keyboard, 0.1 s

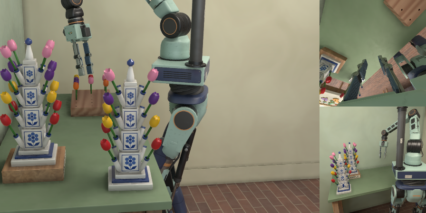R -294 373 1719, 20 97 -16, 49 5 87, 42. Base. Camera 643, 1 29 96, 100 -3 0

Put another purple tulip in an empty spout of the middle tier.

> a7 f3 w23
